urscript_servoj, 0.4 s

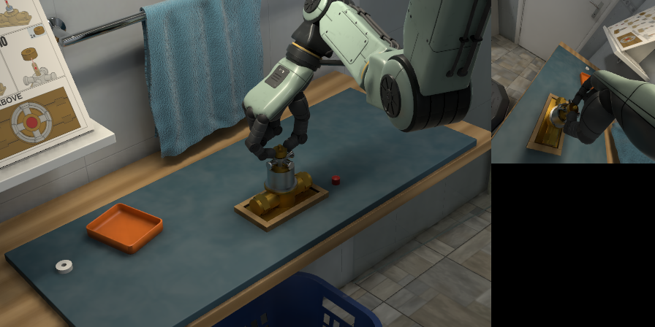R joints 44 10 84 37 -102 -100, 450 -201 122, 1 -1 -100, 49 87 0, 9, tips 23 36 128, 24 74 130, 8 54 76, -13 51 67. Torso joints 786. Camera -98 792 814, 45 -72 -53, -87 -50 -6
servoj([0.7699, 0.1813, 1.4696, 0.6379, -1.7833, -1.7387])
rq_move(236)
set_thumb([0.023, 0.036, 0.128])
set_index([0.024, 0.074, 0.130])
set_middle([0.008, 0.054, 0.076])
set_ring([-0.013, 0.051, 0.067])
set_torso([0.786])

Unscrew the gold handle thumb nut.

servoj([0.7262, 0.2659, 1.3534, 0.5860, -1.9160, -1.9774])
rq_move(233)
set_thumb([0.023, 0.035, 0.128])
set_index([0.024, 0.075, 0.131])
